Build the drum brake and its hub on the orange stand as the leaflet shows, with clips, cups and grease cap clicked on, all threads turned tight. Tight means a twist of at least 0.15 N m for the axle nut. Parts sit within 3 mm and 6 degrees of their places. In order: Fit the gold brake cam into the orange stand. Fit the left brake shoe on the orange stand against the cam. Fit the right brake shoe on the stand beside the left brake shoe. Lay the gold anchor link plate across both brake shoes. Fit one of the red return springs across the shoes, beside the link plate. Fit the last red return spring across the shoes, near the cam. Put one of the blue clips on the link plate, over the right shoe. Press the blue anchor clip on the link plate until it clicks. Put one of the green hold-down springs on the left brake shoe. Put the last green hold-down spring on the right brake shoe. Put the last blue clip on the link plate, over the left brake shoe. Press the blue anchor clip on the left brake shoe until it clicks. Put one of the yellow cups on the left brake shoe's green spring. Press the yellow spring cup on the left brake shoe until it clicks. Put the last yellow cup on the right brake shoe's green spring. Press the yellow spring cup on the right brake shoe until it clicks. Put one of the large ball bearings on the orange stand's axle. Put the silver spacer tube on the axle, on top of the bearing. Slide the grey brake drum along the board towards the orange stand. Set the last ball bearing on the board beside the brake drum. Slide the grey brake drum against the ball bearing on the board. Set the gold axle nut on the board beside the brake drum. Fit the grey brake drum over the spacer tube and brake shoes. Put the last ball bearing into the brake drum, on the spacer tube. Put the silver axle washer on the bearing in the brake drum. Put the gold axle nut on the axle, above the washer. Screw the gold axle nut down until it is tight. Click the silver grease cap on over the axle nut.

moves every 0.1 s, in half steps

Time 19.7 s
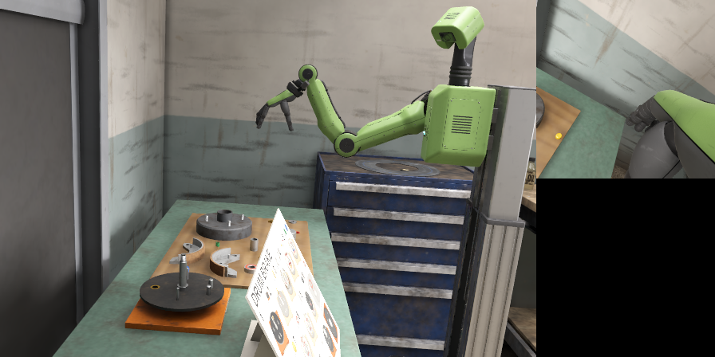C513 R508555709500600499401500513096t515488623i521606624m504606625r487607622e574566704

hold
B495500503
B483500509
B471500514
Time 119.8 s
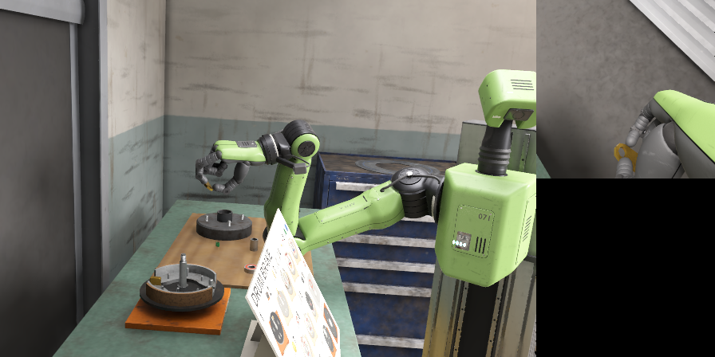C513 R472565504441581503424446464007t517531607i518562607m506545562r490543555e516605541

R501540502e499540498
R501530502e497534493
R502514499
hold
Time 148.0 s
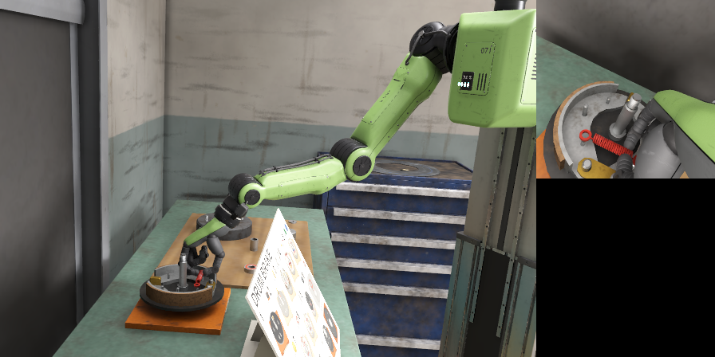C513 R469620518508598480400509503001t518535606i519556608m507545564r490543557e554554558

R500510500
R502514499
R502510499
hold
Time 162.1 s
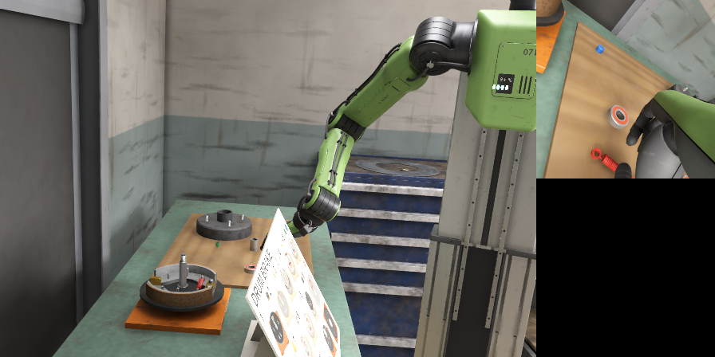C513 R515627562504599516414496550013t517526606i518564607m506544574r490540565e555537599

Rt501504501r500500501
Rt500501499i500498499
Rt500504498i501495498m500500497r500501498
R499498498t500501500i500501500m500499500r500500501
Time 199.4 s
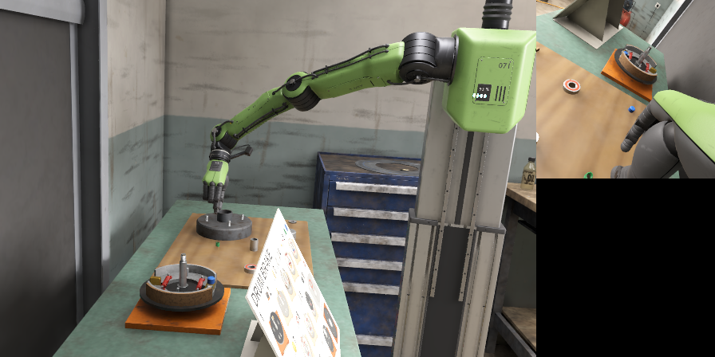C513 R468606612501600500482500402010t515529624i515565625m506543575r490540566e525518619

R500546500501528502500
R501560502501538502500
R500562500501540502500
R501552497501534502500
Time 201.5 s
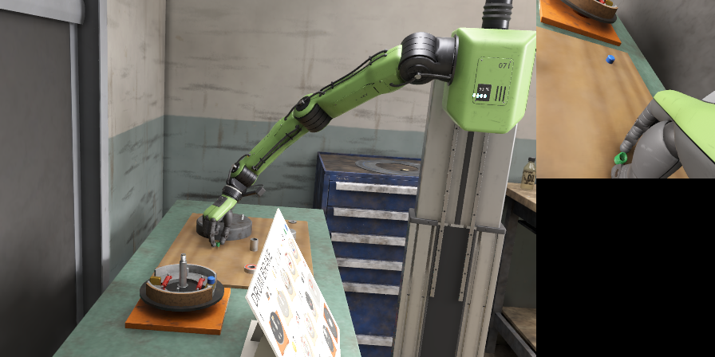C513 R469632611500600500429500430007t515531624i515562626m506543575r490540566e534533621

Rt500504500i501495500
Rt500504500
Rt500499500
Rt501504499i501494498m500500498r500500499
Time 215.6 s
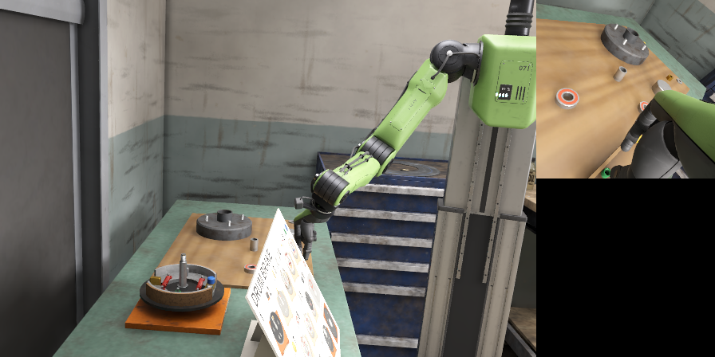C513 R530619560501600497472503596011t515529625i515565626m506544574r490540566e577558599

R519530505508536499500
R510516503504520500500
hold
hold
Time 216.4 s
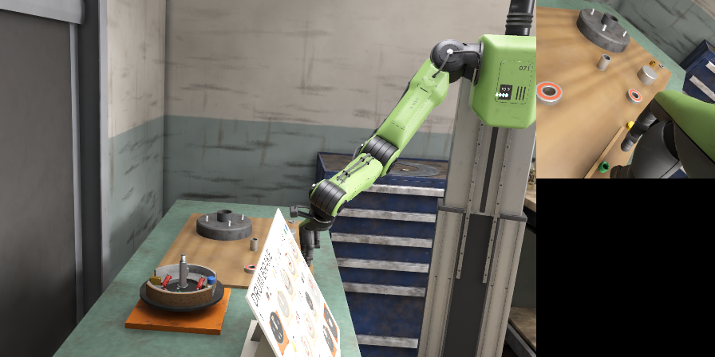C513 R532623561500600500485500599011t515529625i515565626m506544574r490540566e578557593

R493544498500518500500
R496542500500518500500
R497528499500516500500
R500518500500512500500
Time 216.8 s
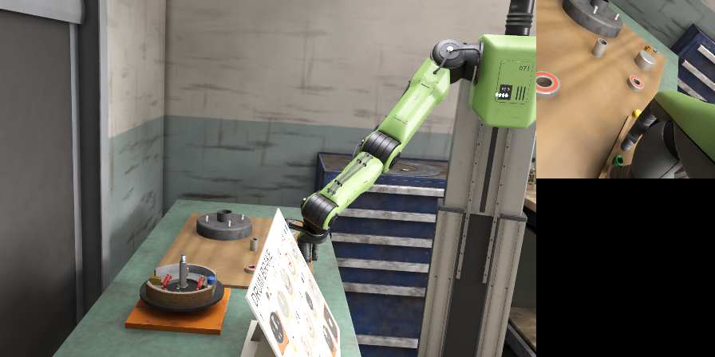C513 R531630561501600500497500600011t515529625i515565626m506544574r490540566e577552584

R502510499499508503500
hold
R500502500500502500500
hold
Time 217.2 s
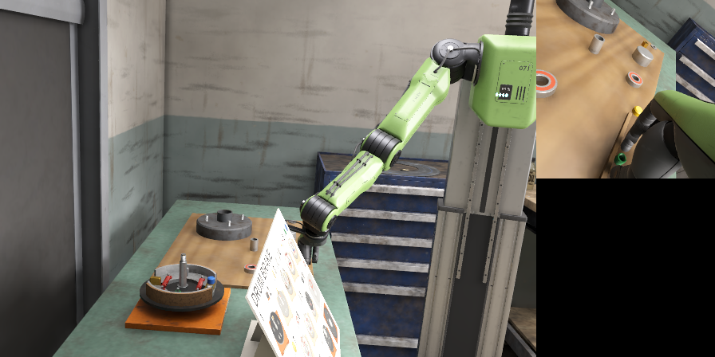C513 R531632561500600500501500600011t515529625i515565626m506544574r490540566e577551582

Rt500506500i501494500
R500498500
Rt500505500i501493500
Rt500503500
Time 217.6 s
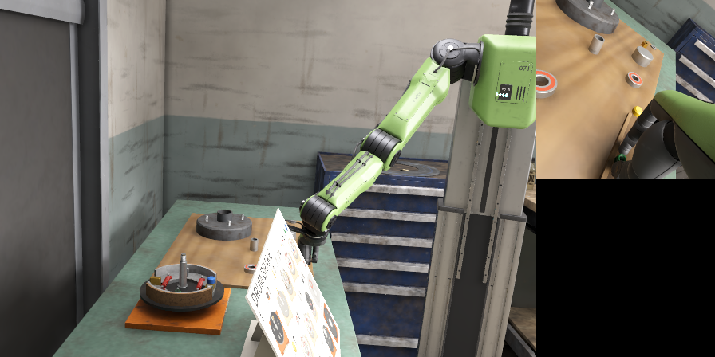C513 R531632561500600500501500600003t515534625i516559626m506544574r490540566e577551582

Rt500505498i501494498m500500499r500500499
Rt500506498i501494498m500500497r500500497
Rt500507498i501493498
Rm500500497r500500497
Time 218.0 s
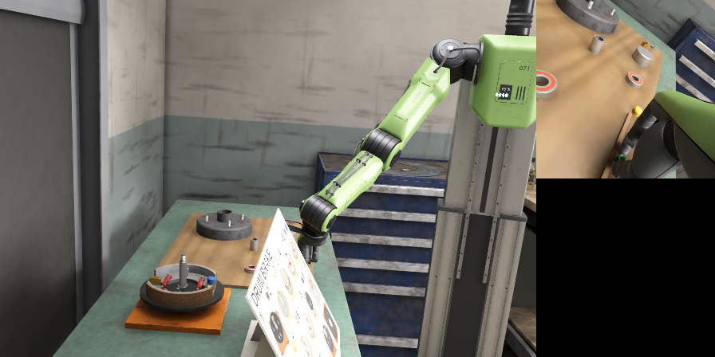C513 R531632561500600500501500600001t515535624i516558626m506544571r490540563e577551582

Rm500500497r500500497
Rm500500497
hold
R500496500500498500500m500500498r500501499
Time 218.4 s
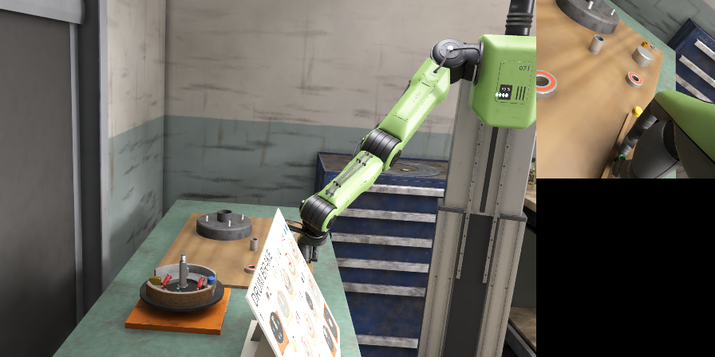C513 R531632561500600500501500600001t515535624i516558626m506544568r490540560e577551582

R500486500502496499500
R498474501502490499500
R495464498498482501500
R493456492496472500500
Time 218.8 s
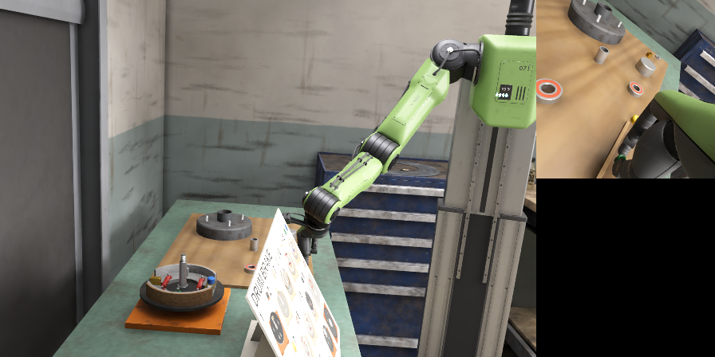C513 R530625560500600500490500600001t515535624i516558626m506544567r490541560e577554587

R490450485492460497500
R489446472490450495500
R493442462489448494500
R499438453491448493500
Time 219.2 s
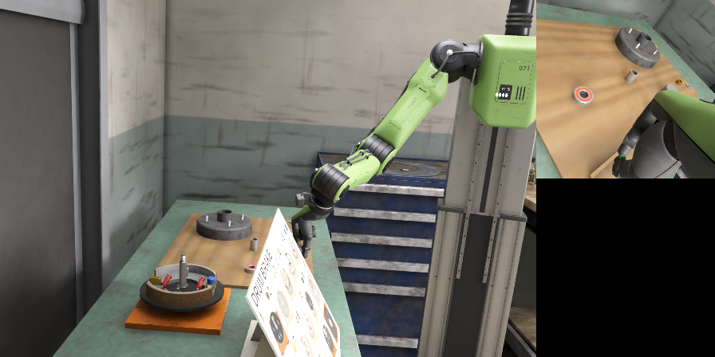C513 R528613554505600493455509589001t515535624i516558626m506544567r490541560e577557596

R502436445491448493500
R504430440493448492500
R505426436493448492500
R505422431493448494500
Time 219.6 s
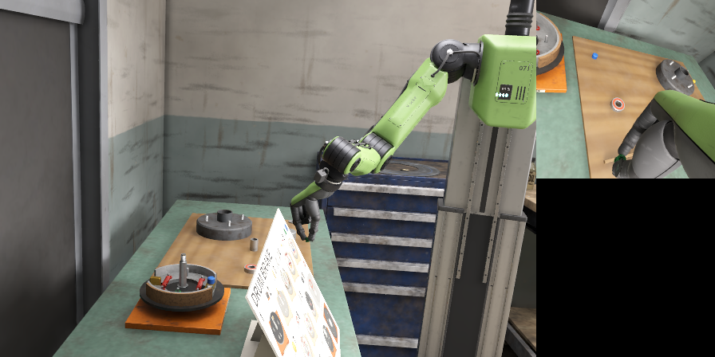C513 R530597540514599491425517564001t515535624i516558626m506544567r490541560e575555595

R504418428493446494500
R504414428494448496500
R504410429493450498500t502506498m500500499r500501499
R503418437494456500500
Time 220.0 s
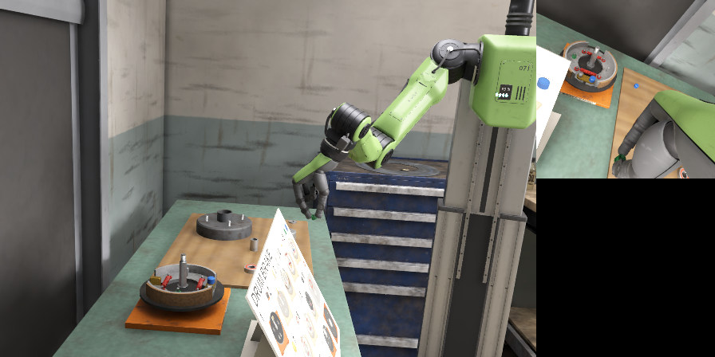C513 R530578525519598493407521530001t516535624i516558626m506544566r490542559e573550587

R502436450496466500500
R503458469498478501500
R503482486
hold
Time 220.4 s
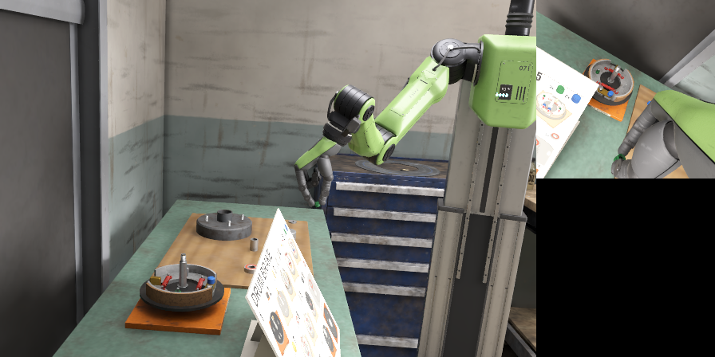C513 R531571520520598494404521517001t517535624i516558626m506544566r490542559e573547582

R500500500500500500500
hold
hold
Rt499506499 B503500497
B512500486
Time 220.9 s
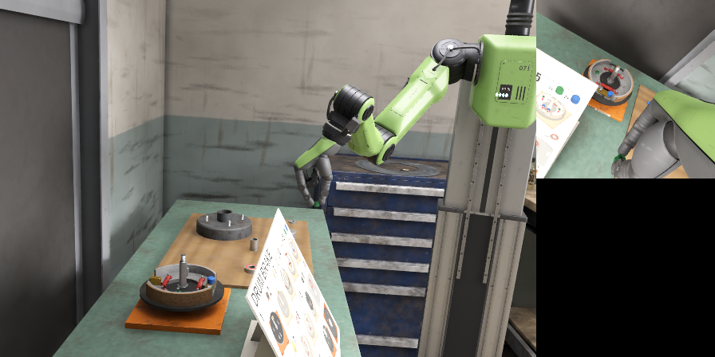C513 R530570520520598494404521518001t516535624i516557626m506544566r490542559e572547581

R499502498 B525499471
R496504495 B538499456
B549498446
B556497437
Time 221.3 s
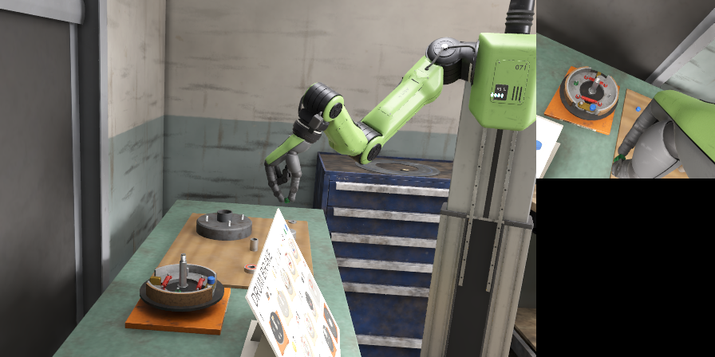C513 R510571524519598492407521531001t515535625i516557626m506544566r490542559e563547579

R497502499 B561496431
B562496429
B561496432
B556497438
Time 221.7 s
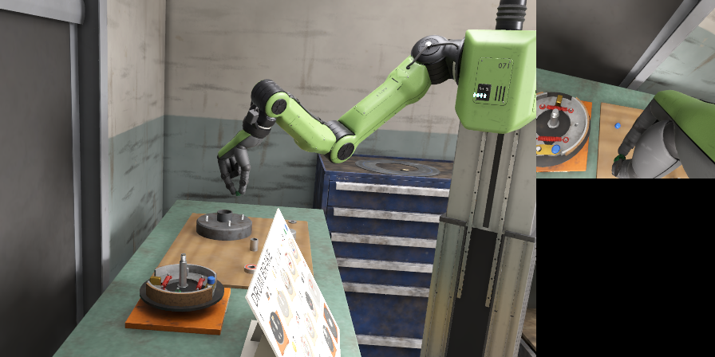C513 R483571536517598488416521550001t515535625i516557626m506544566r490542559e546547579

B548497446
B538498457
B526499472
R506496504 B513499487
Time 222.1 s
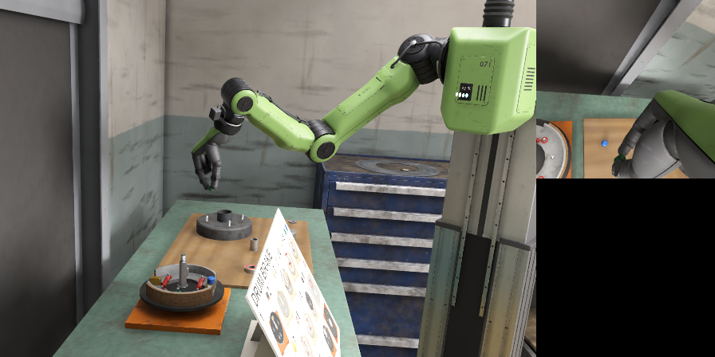C513 R469571543516598486422521559001t515535625i516558626m506544566r490542559e535547580

R506496500
hold
hold
hold
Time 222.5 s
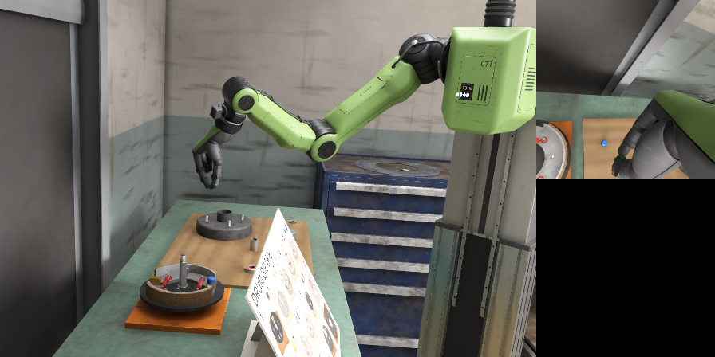C513 R470570544515598486422521559001t515535625i516557626m506544566r490542559e535547579

hold
hold
hold
hold
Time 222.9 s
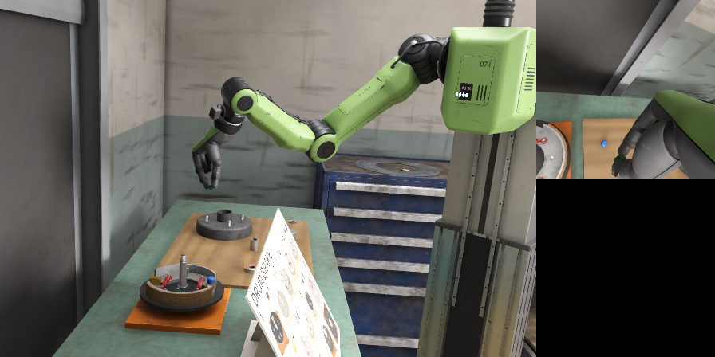C513 R469571544516598486422521559001t515535625i516557626m506544566r490542559e535547579

R500504500
R500514500e500514500
R500526500e500526500
R500534500e500536500
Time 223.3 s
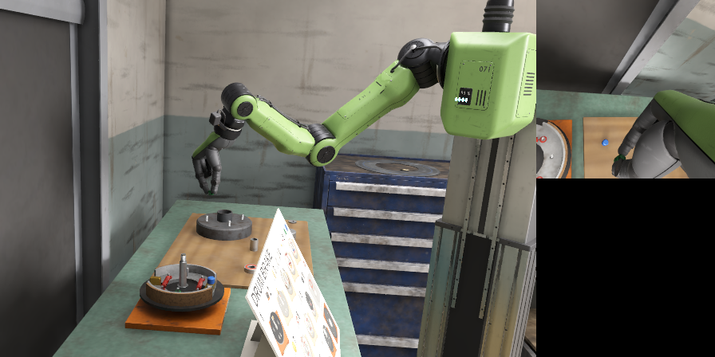C513 R469575544516598486422521559001t515535625i516557626m506544566r490542559e535550580

R499542498e500540500
R502550499e503544501
R502546499e503542501
R500540500e500540500
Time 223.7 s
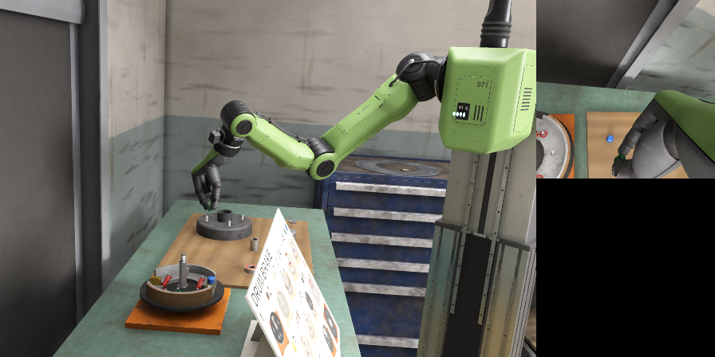C513 R469585544516598486422521559001t515535625i516557626m506544566r490542559e535559580

R499538498t501507498e499540498
R500540500e500542500
R500542500e500542500
R500542500e500542500
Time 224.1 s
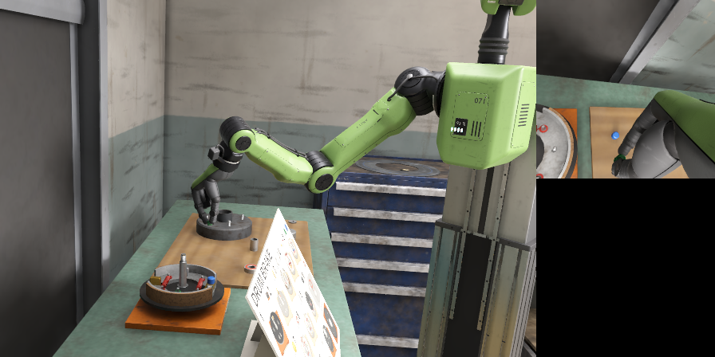C513 R469594544516598486422521559001t516535625i516558626m506544566r490542559e535568580

R500542500e500542500
R500540500e500542500
R500540500e500542500
R500540500e500542500
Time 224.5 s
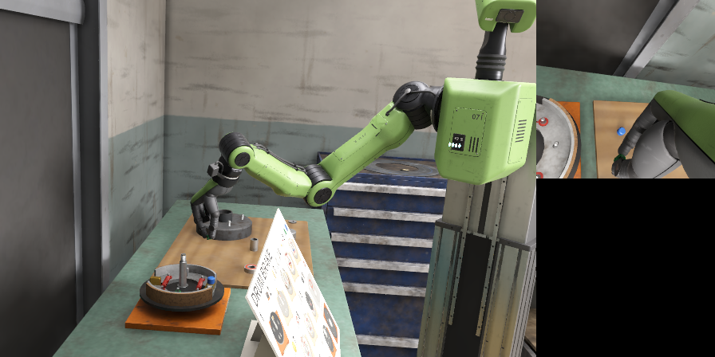C513 R469603544516598486422521559001t516535625i516558626m506544566r490542559e535577580

R502542499e500542500
R502540499e500540500
R499538498e500538500
R500538500e499538498
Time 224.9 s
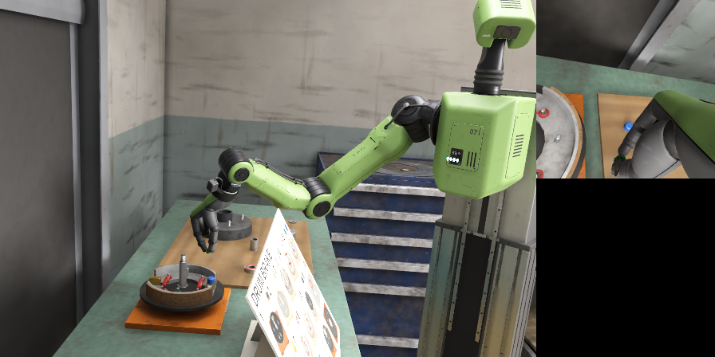C513 R469612544516598486422521559001t516535625i516558626m506544566r490542559e535586580

R500534500e497538499
R500522500e497532499
R500510500e497516499
hold
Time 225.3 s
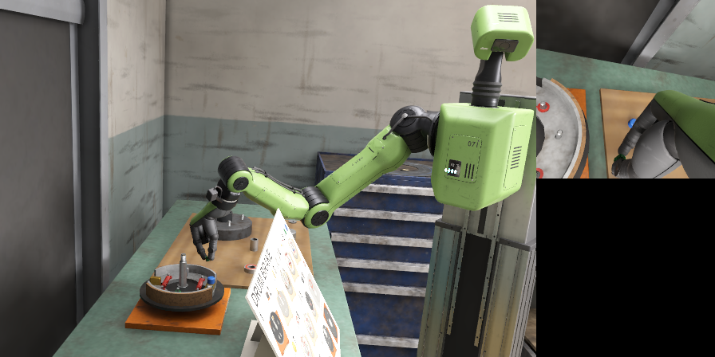C513 R469616544516598486422521559001t516535625i516558626m506544566r490542559e535592579

hold
hold
hold
R490464480499486503500
R478424461498470505500
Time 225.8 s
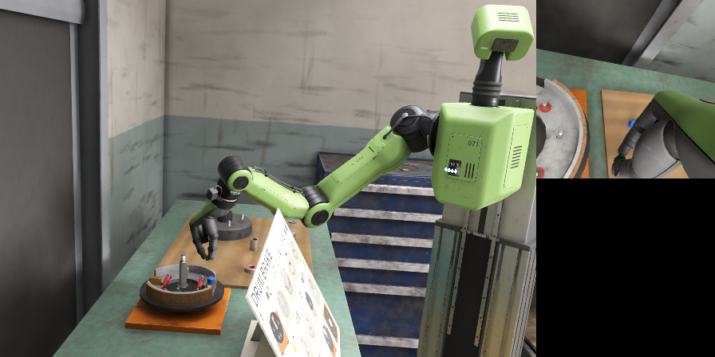C513 R468614543515598486420521556001t516535625i516558626m506544566r490542559e534591578

R475398452498460507500
R474390450499454509500
R471390449501448514500
R474408450503446518500
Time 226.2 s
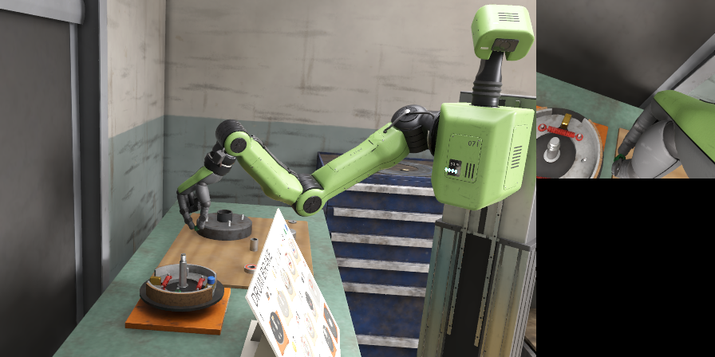C513 R462591532512599491404514525001t516535625i516558626m506544566r490542559e528580570

R477470458505454519500
R482540466507466517500
R493594483504482509500
R504616499501496504500
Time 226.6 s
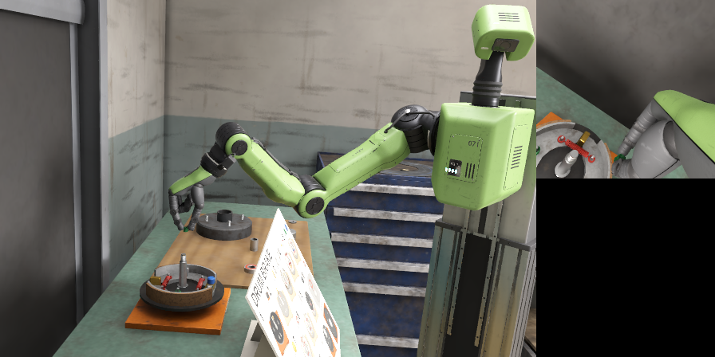C513 R458595526503600497400503500001t516535625i516558626m506544566r490542559e530584568

R509606507500502500500
R509578507
R505542502
hold
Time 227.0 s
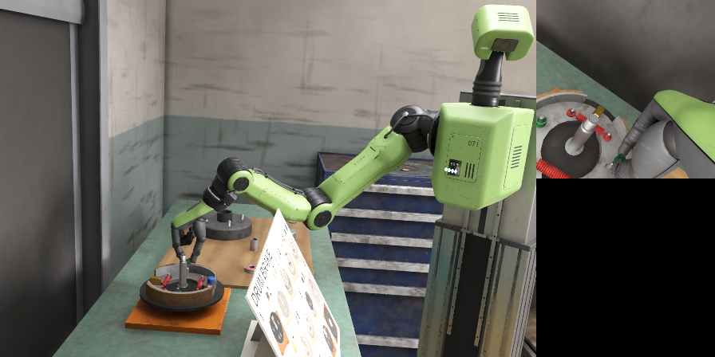C513 R460612527503600497400503501001t516535625i516558626m506544566r490542559e535591572

R500500500
hold
R500500500500502500500
R498502501499504498500
R498504501499506496500
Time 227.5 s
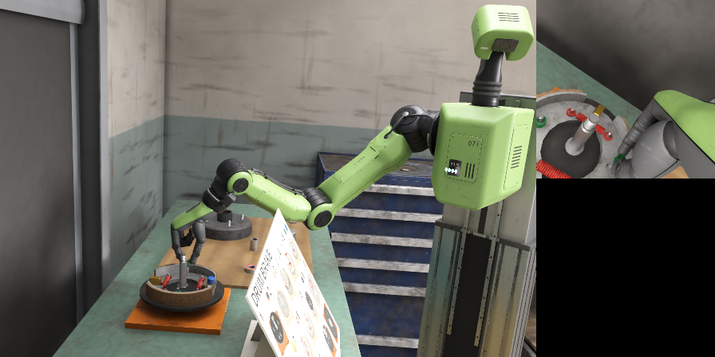C513 R460613527504600497400504502001t516535625i516558626m506544566r490542559e535591572

R500510500499506496500
R500518500
R500526500500500500500
R500530500
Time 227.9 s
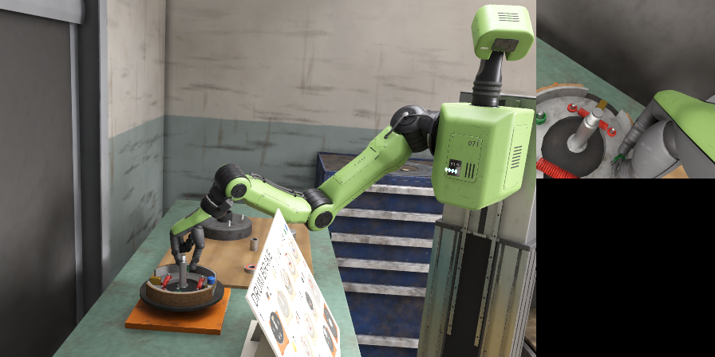C513 R459617527505600496400505504001t516535625i516558626m506544566r490542559e536592572

R502520499500498500500
hold
hold
R501500502
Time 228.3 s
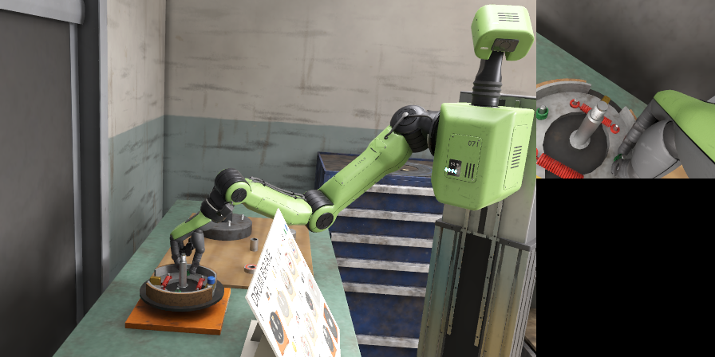C513 R460619527505600496400505504001t516535625i516558626m506544566r490542559e537593573

Rt500505499i500495499
R500500500t500502500i500498500
Rt500499500i500501500
Rt500498500i500502500
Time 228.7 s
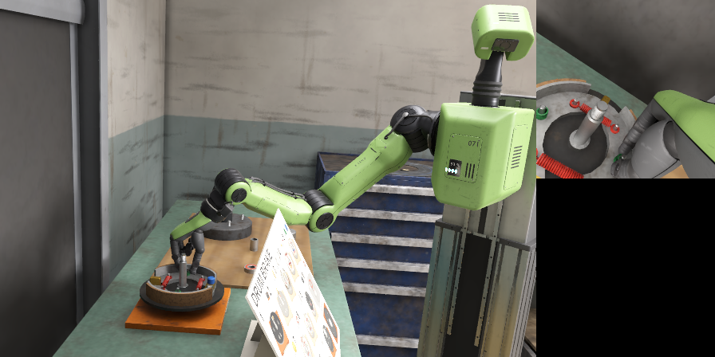C513 R459619527505600496400505504003t516534625i516559626m506544566r490542559e537593573

Rt500497499i500503499
Rt500496500i500504500
Rt500498500m500500502r500499501
Rt499499500i499502500m500501503r500499504
